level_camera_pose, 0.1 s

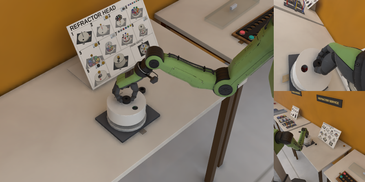R -29 1165 1145, 1 100 0, -100 1 0, 27, tips 15 26 124, 24 69 125, 6 68 125, -10 43 56. Base. Camera 1286, 1 70 71, 100 -1 0
R493791536501600500400501500027t500500500i500500500m500500500r500500500 B500500500

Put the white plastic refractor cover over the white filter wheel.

R493792536501600500400501500012t502527491i498486496m500486495
